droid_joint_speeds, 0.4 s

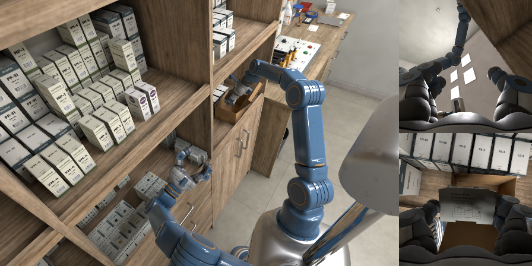R joints 50 20 -3 74 15 51 35, 413 -635 168, 49 -5 -87, -16 -99 -3, 82, tips 0 -51 116, 16 53 117, -15 54 118. L joints -7 54 9 90 79 94 92, 432 -133 258, -40 -84 37, 76 -7 65, 70, tips 0 47 116, 15 -46 118, -15 -46 118. Torso joints 154. Camera 231 316 948, 25 -62 -74, -94 -33 -5

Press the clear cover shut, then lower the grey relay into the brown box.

[0.05, 0.39, 0.00, -0.58, -0.17, 0.22, 0.10, 0.42, 0.000, 0.000, 0.000, 0.000, 0.000, 0.000, 0.000, 0.000, 0.000, 0.00, 0.00, 0.00, 0.00, 0.00, 0.00, 0.00, 0.39, 0.000, 0.000, 0.000, 0.000, 0.000, 0.000, 0.000, 0.000, 0.000, -0.001]
